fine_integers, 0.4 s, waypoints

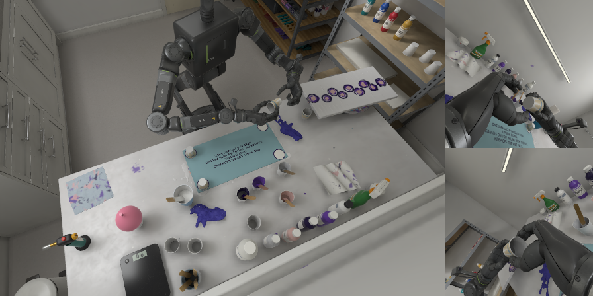R 502 -12 279, 0 100 0, 100 0 0, 35, tips 15 20 124, 23 71 125, 7 70 125, -10 42 57, -22 41 52. L 502 69 278, 0 -100 0, -100 0 0, 53, tips 15 -12 124, 24 -81 126, 6 -81 125, -10 -40 66, -21 -39 60. Base. Camera 843 -605 1097, -35 30 -89, 65 76 0
50203,-1178,27918,-12099,-12104,-12089,3508,1530,2021,12439,2321,7095,12511,673,6962,12516,-972,4240,5730,-2163,4137,5181,50237,6906,27795,12109,-12112,12100,5335,1485,-1244,12433,2368,-8105,12586,605,-8053,12547,-988,-4000,6644,-2094,-3921,5980,0,0,0

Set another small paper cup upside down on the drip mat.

50149,-1306,27950,-12080,-12093,-12104,2011,1431,2621,12339,2269,6756,12442,673,6704,12443,-979,4256,5717,-2134,4138,5170,50180,6781,27830,12126,-12146,12099,5341,1487,-1280,12351,2365,-8092,12605,612,-8134,12539,-918,-3998,6601,-2089,-3963,5899,2525,5832,-361
